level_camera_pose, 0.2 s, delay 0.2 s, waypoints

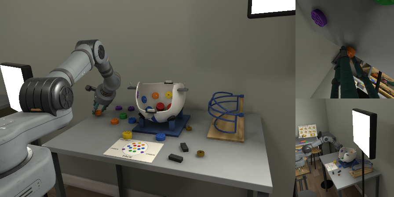R -314 397 1188, -46 65 61, 40 76 -51, 47. Base. Camera 437, -2 29 96, 100 7 0
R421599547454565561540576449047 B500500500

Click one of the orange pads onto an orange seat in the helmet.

R441576539466574558565563457043
